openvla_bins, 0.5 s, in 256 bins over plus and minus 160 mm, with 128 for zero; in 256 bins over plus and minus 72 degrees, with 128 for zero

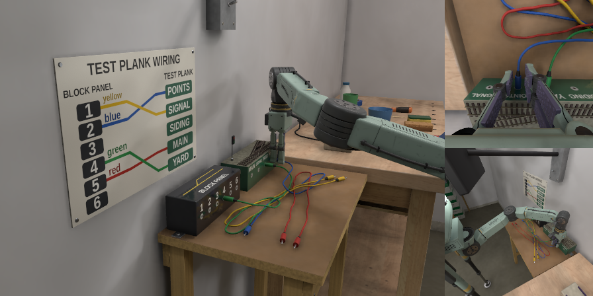R 179 26 1292, 0 96 28, -43 25 -87, 22. Base. Camera 1304, 0 -96 -28

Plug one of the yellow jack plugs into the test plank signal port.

135 112 120 128 136 130 72 128 128 128
